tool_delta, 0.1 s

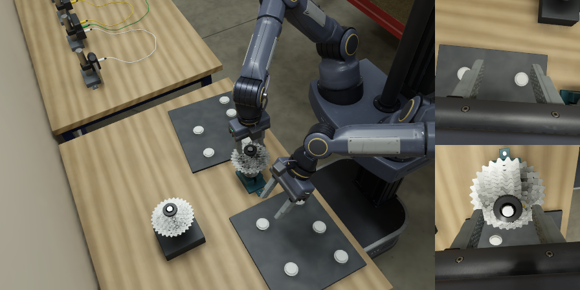R 22 932 726, 0 100 0, 90 0 43, 62. L 69 899 502, -49 84 -25, -46 0 89, 59. Base. Camera 1123, -6 78 62, 100 8 0

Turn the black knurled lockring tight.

R507507469 L500500500 B500500500
